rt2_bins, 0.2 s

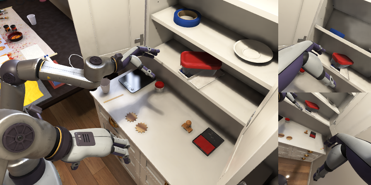R 335 -205 530, 0 0 -100, 99 -14 0, 106, tips 16 -12 136, 28 115 137, 5 116 138, -18 116 134. L 683 96 476, 76 -50 -42, -60 -79 -15, 106, tips 17 13 136, 28 -115 137, 5 -116 137, -18 -116 134. Camera 317 -455 1043, 31 58 -75, 88 -47 0

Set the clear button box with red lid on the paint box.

1 128 128 128 128 128 128 0 128 128 128 128 128 128 128 128 128 128 128 128 128 128 128 128 128 128 0 128 128 128 128 128 128 128 128 128 128 128 128
